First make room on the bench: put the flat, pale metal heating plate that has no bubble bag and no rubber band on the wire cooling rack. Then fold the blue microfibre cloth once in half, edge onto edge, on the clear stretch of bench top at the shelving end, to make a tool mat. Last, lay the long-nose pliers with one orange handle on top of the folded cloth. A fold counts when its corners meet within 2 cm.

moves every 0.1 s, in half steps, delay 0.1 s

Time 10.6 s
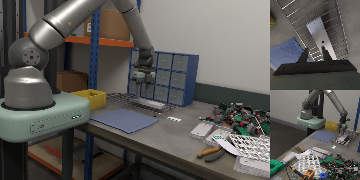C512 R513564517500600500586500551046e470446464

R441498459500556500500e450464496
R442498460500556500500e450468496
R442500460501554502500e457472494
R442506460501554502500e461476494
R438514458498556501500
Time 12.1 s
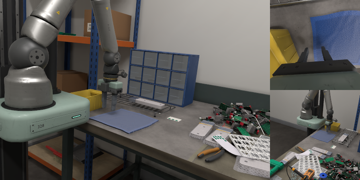C512 R476574491500600500581500442046e448433464

hold
hold
hold
hold
hold
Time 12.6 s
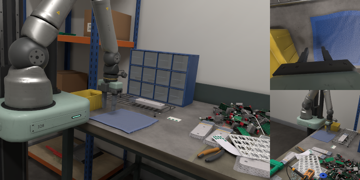C512 R476574491500600500581500442046e448433464

hold
hold
hold
hold
R500514500500500500482
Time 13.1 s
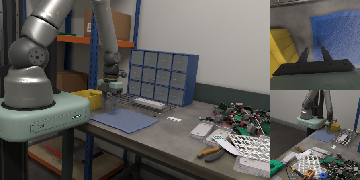C512 R476574491500600500581500442046e448433464

R502526499
R502526499
R499520498
R499512498
hold
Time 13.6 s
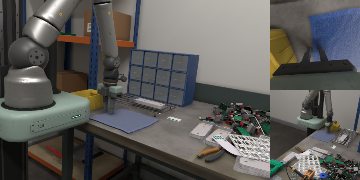C512 R476579491500600500581500442028e452436467

hold
hold
hold
hold
hold
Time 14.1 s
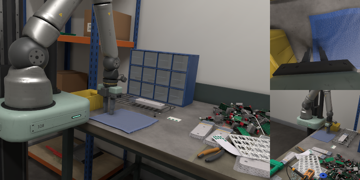C512 R476579491501600500581499442028e451436467

R500504500
R500504500501500502493
R502504499
R504504495500500500491
R504504495
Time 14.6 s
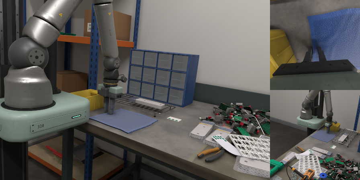C512 R476579491500600500581500442020e452436467

R505504497498500501493
R507504495500500503493
R507504495
R505502494500500500500
R505504497
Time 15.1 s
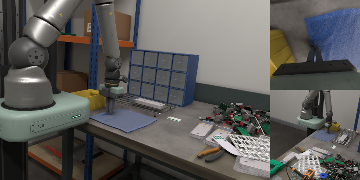C512 R478579490500600500581500442005e453437466

R503504498
hold
hold
hold
hold
